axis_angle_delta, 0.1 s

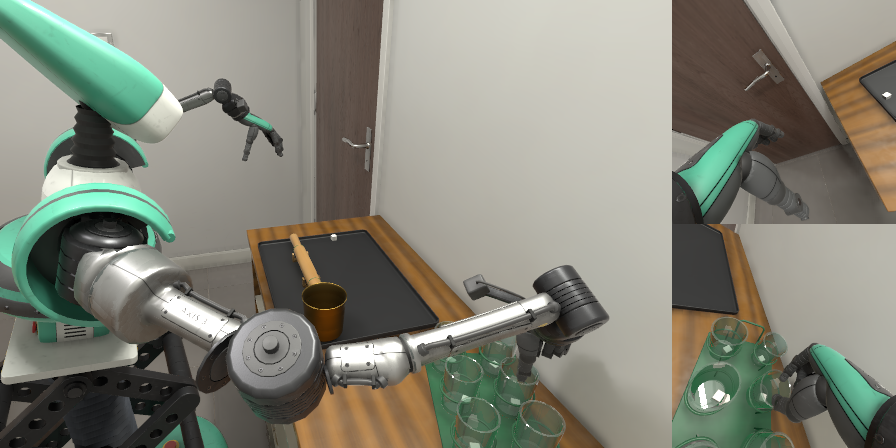R 606 -501 920, -1 0 -100, 82 57 -1, 10, tips 15 29 124, 15 65 126, 7 43 68, -10 41 60, -21 39 54. L 504 416 1022, 0 0 -100, -100 -7 0, 96, tips 15 12 123, 21 -104 125, 4 -107 126, -13 -107 122, -28 -103 103. Base. Camera 117 -775 1387, 43 79 -44, 88 -47 2

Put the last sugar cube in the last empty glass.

right position: 0.0 3.1 2.2; rotation: -0.11 -0.11 -0.99 1.6; gripper: 1.7; thumb: 0.1 -0.5 0.0; index: 0.0 0.4 0.0; middle: -0.1 0.1 0.3; ring: 0.0 -0.1 0.4; little: 0.0 0.1 0.3
left position: 0.0 0.0 0.0; thumb: 0.0 -0.1 0.0; index: 0.0 -0.2 0.0; middle: 0.0 0.0 0.0; ring: 0.0 0.1 0.0; little: 0.0 -0.2 -0.1
base: 0.0 0.0 0.0
